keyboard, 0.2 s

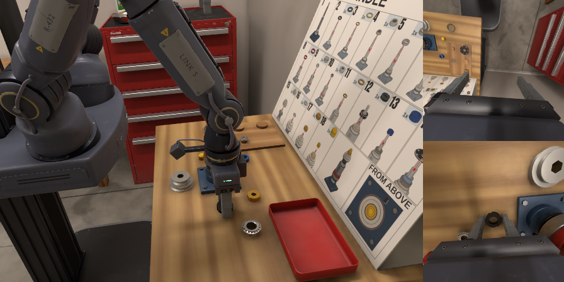R 4 467 510, 0 100 0, -13 0 99, 41. L -28 140 1022, 0 100 0, -14 0 99, 110. Base. Camera 481, -3 52 86, 100 5 0

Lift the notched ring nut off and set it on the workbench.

R> z13
